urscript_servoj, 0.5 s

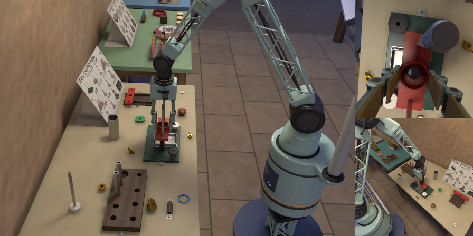R joints 26 29 120 0 30 -100, 600 -273 117, 0 0 -100, 97 -26 0, 58. Torso joints 26. Base. Camera 932 1166 1185, -22 -79 -57, -97 24 4
servoj([0.4463, 0.5107, 2.1029, -0.0005, 0.5297, -1.7525])
rq_move(171)
set_torso([0.026])
set_base([0.000, 0.000, 0.0000])

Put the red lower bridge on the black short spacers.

servoj([0.4462, 0.5169, 2.1066, -0.0009, 0.5192, -1.7522])
rq_move(153)
set_base([0.000, 0.000, -0.0001])
